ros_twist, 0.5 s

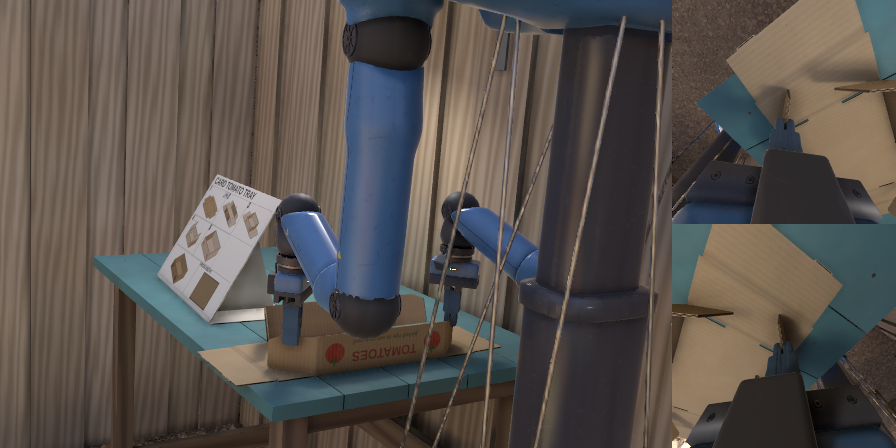R 411 -189 65, -1 0 -100, -70 -72 0, 2. L 394 176 67, 0 0 -100, 76 -65 0, 2. Base. Camera -868 796 527, 86 -48 -17, -47 -88 7

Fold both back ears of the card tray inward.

right_twist: {linear: {x: 0.021, y: 0.033, z: 0.000}, angular: {x: 0.00, y: 0.00, z: 0.74}}
right_gripper: {position: 0.000}
left_twist: {linear: {x: 0.023, y: -0.031, z: 0.000}, angular: {x: 0.01, y: 0.01, z: -0.74}}
left_gripper: {position: 0.000}
cmd_vel: {linear: {x: 0.000, y: 0.000}, angular: {z: 0.000}}
